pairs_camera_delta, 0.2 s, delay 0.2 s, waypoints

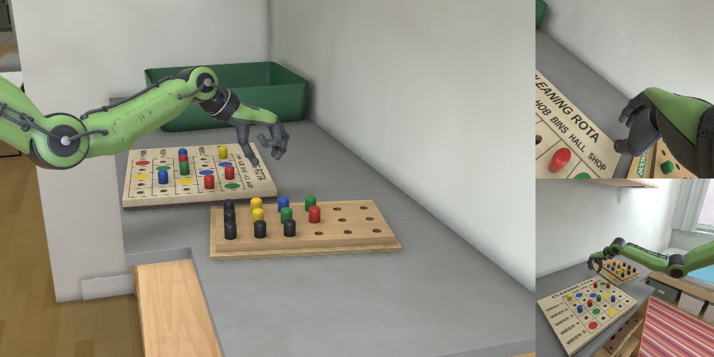R -5 -47 1303, 22 88 42, 90 -35 27, 32, tips 15 23 125, 24 70 126, 6 70 125, -10 40 66. Base. Camera 1299, -1 -94 -35

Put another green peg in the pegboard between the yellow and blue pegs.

position x=+50 y=+31 z=-85 rotation rx=+0.3 ry=+11.0 rz=+4.1 grip=+1 thumb thumb_x=+0 thumb_y=+0 thumb_z=+0 index index_x=+0 index_y=+0 index_z=+0 middle middle_x=+0 middle_y=+0 middle_z=+0 ring ring_x=+0 ring_y=+0 ring_z=+0 | base forward=+0 left=+0 turn_left=+0.0
